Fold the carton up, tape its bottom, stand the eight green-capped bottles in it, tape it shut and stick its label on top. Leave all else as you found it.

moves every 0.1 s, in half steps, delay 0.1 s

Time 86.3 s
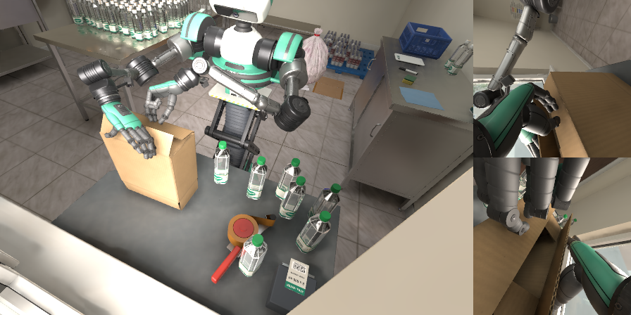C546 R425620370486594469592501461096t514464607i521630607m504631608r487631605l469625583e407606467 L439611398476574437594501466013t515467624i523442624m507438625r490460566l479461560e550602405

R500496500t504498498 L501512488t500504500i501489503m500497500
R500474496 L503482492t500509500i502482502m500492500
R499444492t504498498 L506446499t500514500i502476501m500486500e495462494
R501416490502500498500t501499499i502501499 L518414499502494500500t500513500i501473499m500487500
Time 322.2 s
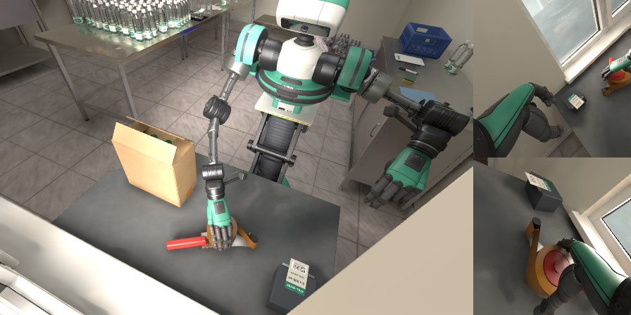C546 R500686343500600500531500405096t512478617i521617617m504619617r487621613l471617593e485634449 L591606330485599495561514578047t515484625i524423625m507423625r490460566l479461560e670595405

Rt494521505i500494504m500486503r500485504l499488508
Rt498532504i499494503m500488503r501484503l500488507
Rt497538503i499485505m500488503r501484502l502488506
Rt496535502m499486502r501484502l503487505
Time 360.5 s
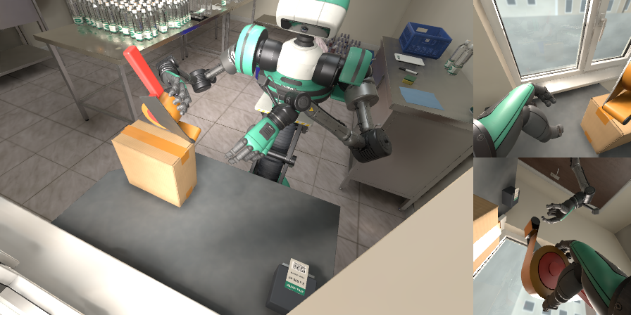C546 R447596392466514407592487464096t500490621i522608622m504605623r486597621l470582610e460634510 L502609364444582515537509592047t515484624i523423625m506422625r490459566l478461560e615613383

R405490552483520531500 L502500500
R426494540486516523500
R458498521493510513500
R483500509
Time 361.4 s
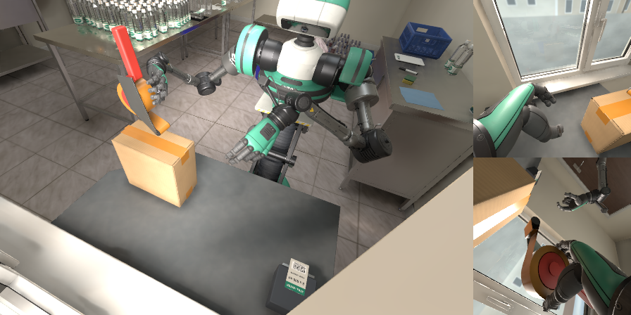C546 R429593402453495412588500453096t500490621i522608621m504605623r486597621l470582610e465639514 L503610364444582515537509592047t515484624i523423625m506422625r490459566l478461560e615613383

B500481500
B500470500
B500461499
B500453499
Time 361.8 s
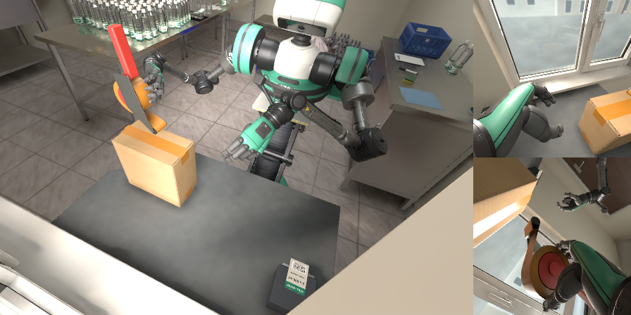C546 R424593404453495412588501453096t500490621i522608621m504605623r486597621l470582610e460639516 L498609366444581515537509592047t515484624i523423625m506422625r490459566l478461560e610613385

B500448499
B500444499
B500443499
B500444499
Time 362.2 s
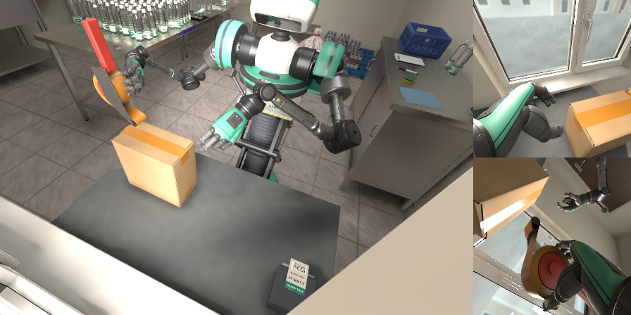C546 R404593413452495412588500452096t500490621i522608621m504605623r486597621l470582610e441639525 L478610375444582515538509592047t515484624i523423625m506422625r490459566l478461560e591613393

B501448499
B501453499
B500460499
B500468500
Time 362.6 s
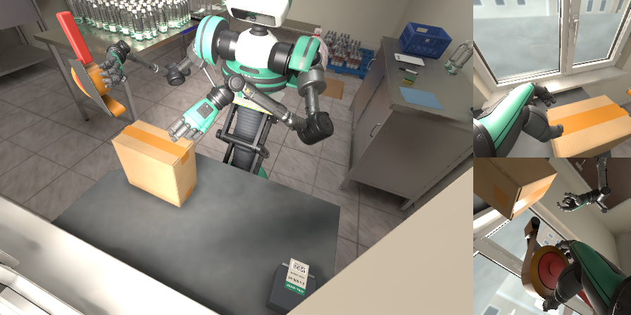C546 R384594423452495412588500452096t500490621i522608621m504605623r486597621l470582610e422639533 L458610384445582515538509592047t515484624i523423625m506422625r490459566l478461560e571613401

B500478500
B500488500
hold
R508494497
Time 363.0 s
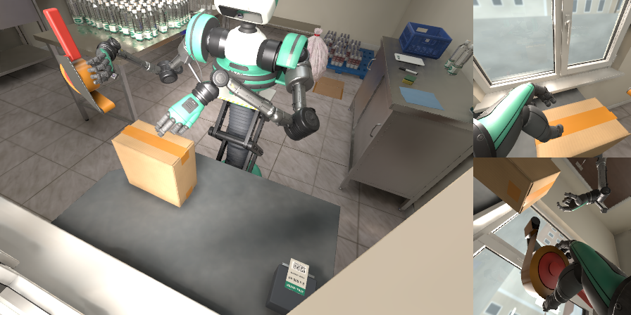C546 R374594427452495412588500452096t500490621i522608621m504605623r486597621l470582610e413639537 L448610388445582515538509592047t515484624i523423625m506422625r490459566l478461560e562613406

hold
hold
hold
hold
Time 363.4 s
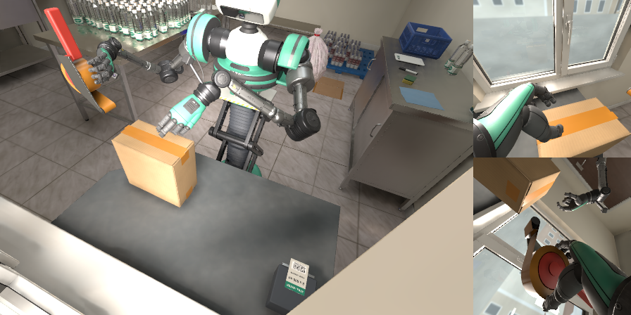C546 R376593426452495412588501452096t500490621i522608621m504605623r486597621l470582610e413639537 L450610388444582515538509592047t515484624i523423625m506422625r490459566l478461560e562613406

hold
hold
R504520498
R506546499
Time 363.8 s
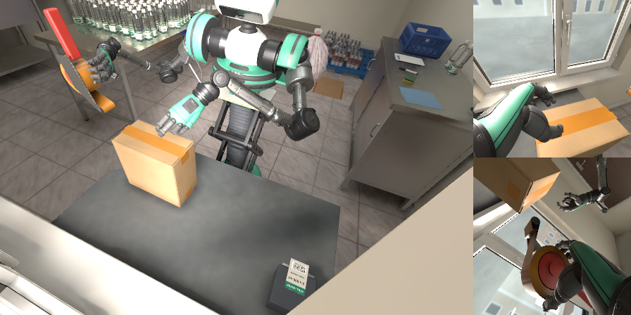C546 R375593426452495412588500452096t500490621i522608621m504605623r486597621l470582610e413639537 L449610388444582515538509592047t515484624i523423625m506422625r490459566l478461560e562613406

R506572497
R508578497
R508572495
R506554497
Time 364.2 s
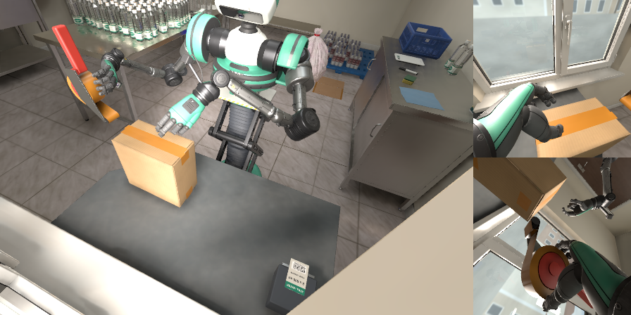C546 R376605426452495412588500452096t500490621i522608621m504605623r486597621l470582610e419644538 L449610388444582515538509592047t515484624i523423625m506422625r490459566l478461560e562613406

R504530498
hold
hold
hold
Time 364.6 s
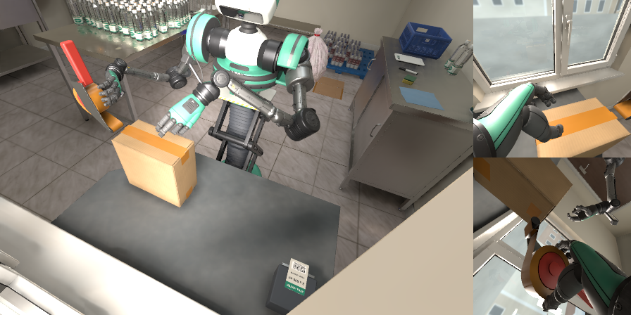C546 R377613425452495412588500452096t501490621i522608621m504605623r486597621l470582610e424647539 L449610388444582515538509592047t515484624i523423625m506422625r490459566l478461560e562613406

hold
hold
R500496502
hold
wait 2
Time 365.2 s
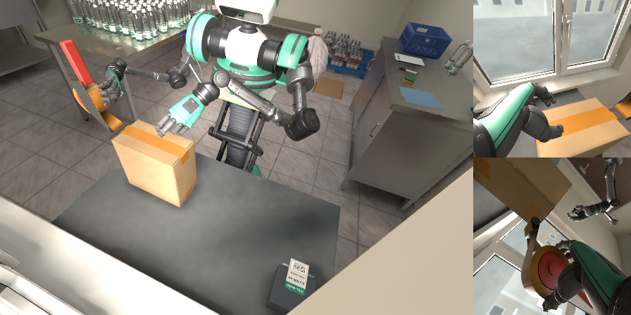C546 R377613425452495412588500452096t501490621i522608621m504605623r486597621l470582610e423647539 L449610388444582515538509592047t515484624i523423625m506422625r490459566l478461560e562613406

L510528497
R504498500 L519554492
R516498495500500502500 L519566494
R529500488500502504500 L512554495
